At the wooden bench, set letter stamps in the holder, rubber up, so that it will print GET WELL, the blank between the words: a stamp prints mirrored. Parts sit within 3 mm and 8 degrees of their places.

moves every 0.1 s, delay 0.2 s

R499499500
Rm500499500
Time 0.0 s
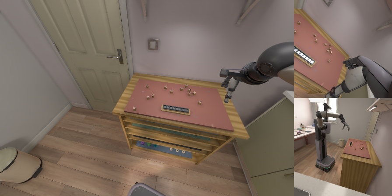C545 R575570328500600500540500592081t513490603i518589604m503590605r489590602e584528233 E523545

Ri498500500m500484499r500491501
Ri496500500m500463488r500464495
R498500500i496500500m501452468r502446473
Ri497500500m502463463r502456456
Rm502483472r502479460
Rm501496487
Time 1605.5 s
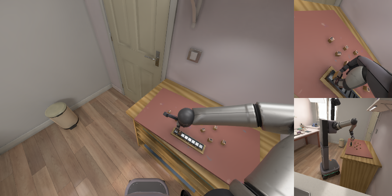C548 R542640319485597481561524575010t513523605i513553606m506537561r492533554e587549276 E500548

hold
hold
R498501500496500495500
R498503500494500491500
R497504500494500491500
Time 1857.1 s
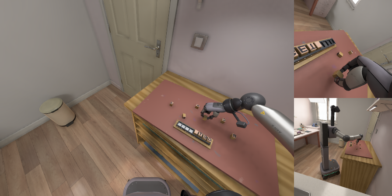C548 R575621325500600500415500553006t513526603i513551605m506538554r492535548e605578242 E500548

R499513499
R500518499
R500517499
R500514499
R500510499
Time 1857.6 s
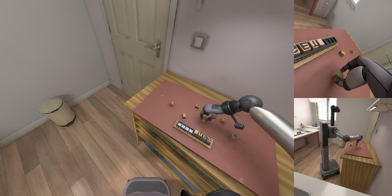C548 R576625325500600500415500553006t513526603i513551605m506538554r492535548e605579241 E500548

hold
R499502500
hold
hold
hold
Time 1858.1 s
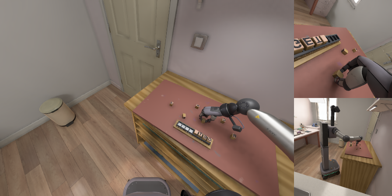C548 R576628325500600500415500553006t513526603i513551605m506538554r492535548e605579241 E500548

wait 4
Rt500502500i500497500
Rt501500500i500499500
Rt500499500i500502500
Rt500497500i500503500
Rt500496500i500505500
Rt500492500i500509500m500500502r500500502
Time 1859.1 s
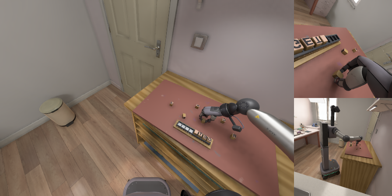C548 R576628325500600500415500553007t513525604i513552605m506538554r492535548e605579241 E500548

Rt500491500i500511500m500499504r500499504
Rm500499506r500499505
Rt500495500m500499506r500499505
hold
Ri500501500
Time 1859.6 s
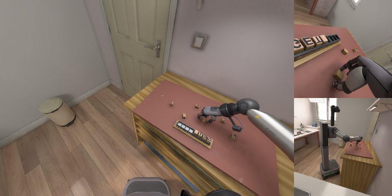C548 R576629325500600500415500553022t513516604i513563605m506537558r492534552e605579241 E500548

hold
R499499500
R499498500
R499498501497500501500
R500497502493500504500
R501497504488500507500
R502496505484500510500
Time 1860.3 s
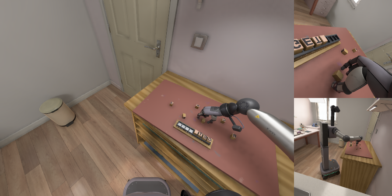C548 R576628325500600500415500553025t513513604i513565605m506536562r492534555e605578242 E500548

R503495506482500511500
R503495507481500512500
R502495507480500512500
R502495507480500513500
R501495507482500512500e485501537
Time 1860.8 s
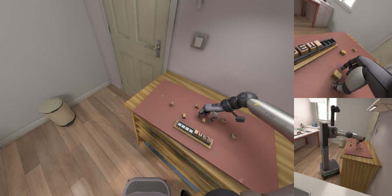C548 R577627326487597478415500553025t513513604i513565605m506536562r492534555e603566254 E500548

R500496506484500510500e487508530
R500497504488500508500e491512522
hold
hold
hold
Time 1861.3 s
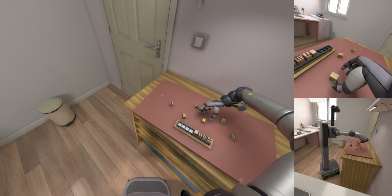C548 R577625328472584454415500553025t513513604i513565605m506536562r492534555e597565269 E500548

R499499499
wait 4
R500499498
hold
hold
hold
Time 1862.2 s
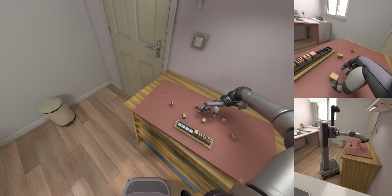C548 R577625328470583452415500553025t513513604i513565605m506536562r492534555e597566270 E500548

R499499500
hold
R499500500t500504500i500496500
R498503498t500512500i500488500
R497507497
R497510496t500508500e502506497
R497510495i500497499e503507496
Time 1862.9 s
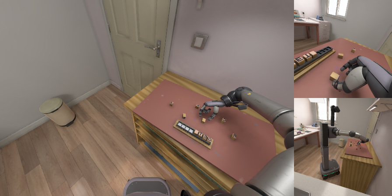C548 R577625327470583452415500553015t513520604i513559605m506536562r492534555e597567270 E500548

R497509496t500499500i500498500e503508496
R497506497t500502500e503508497
R498504498t500499500i500501500e501504500
Rt500505499i500496499m500500499r500500499e500501501
Rt500499500i500499500m499500501r500500501
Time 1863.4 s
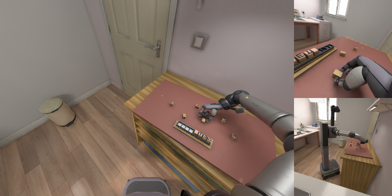C548 R576629326470583452415500553008t513525604i513553605m506536562r492534555e598569268 E500548

Rt500504499i500496499m499500500r500500499
Rt501505499i501495499m500500497r500500498
Rm500500497
Rr500500498
Rt500505499i500495499m500500497r500500498
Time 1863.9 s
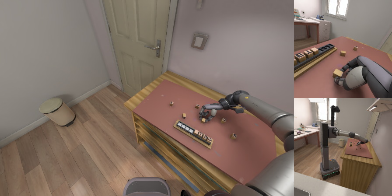C548 R576629326470583452415500553005t513526604i513551605m505536560r492534554e598569268 E500548

R499497500r500500498
R499495500r500500498
R499491499501500499500t500506499i501494498m500500497r500500498
R499488499502499498500
R498486499505498497500
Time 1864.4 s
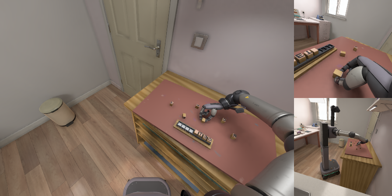C548 R576628326470583452415500553005t513526604i513551605m505536557r492534551e598569268 E500548

R498486500510496494500m500501499r500501499
R497488499516495491500
R497492499522493488500
R497495499527492486500
R496497499531490485500t501507498r500501499
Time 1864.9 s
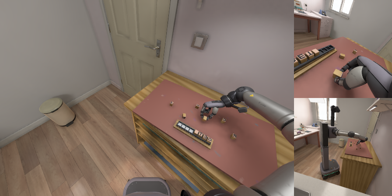C548 R576624326479590463413500549005t512526604i513551605m505537554r492535549e600567263 E500548

R496498499534489485500
R496498499536489485500
R496499499536489486500
R497499499535490488500
R497500499533490490500e500531461
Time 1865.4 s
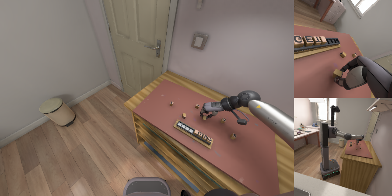C548 R576623327503600507407500536005t513527604i513551605m505537554r492536548e605573247 E500548

R498500499530491492500
R498500499525493493500
R499500499519495495500
R499501499513497497500
R499501500507498498500
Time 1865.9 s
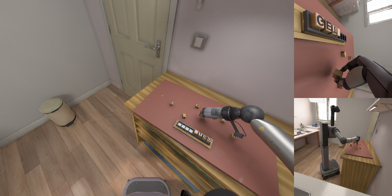C548 R575624329512586550403500523005t513527604i513551605m505537554r492536548e605586232 E500548

hold
hold
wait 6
R499502501
R499506501501500500500
R499508500
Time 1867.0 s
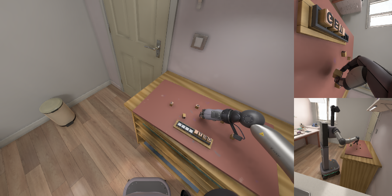C548 R575624329512581557402500521005t513527604i513551605m505537554r492536548e604589228 E500548

R499508500
R499507500501500500500
R499507500
R499506499
R498503497
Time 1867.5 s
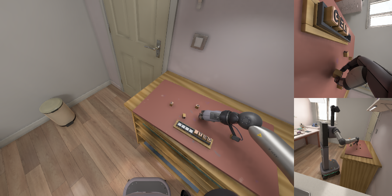C548 R575627329512580558402500521005t513527604i513551605m505537554r492536548e604589228 E500548

R498502496
R498502497
R499502498
hold
hold
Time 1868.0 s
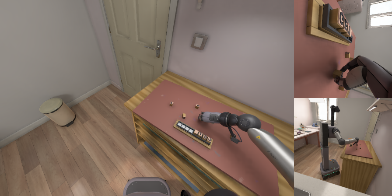C548 R575628328512580559402500521005t513526604i513551605m505537554r492536548e604590227 E500548

hold
Rt501503499i501497499
Rt501500500i500499500
Rt500498500i500501500
R499499500t500497500i500503500
R499496500t500496500i500504500
R499491501t500492500i499509500m500500502r500499502
R499485501499500500500t500485500i499516500m500499504r500499504
R498481501497500500500i500514500m500500505r500498505
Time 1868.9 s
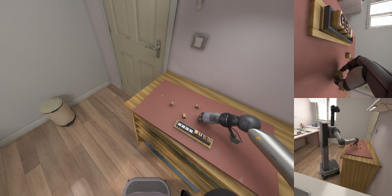C548 R575628327512580558402500521010t512523604i513554605m505537554r492536548e603591226 E500548

R499480501492500501500m500500505r500499505
R499481502487500502500m500500504
R500486503481500504500r500500502
R500491504477500505500i500501500m500500502
R500495504475500505500m500500501r500500501
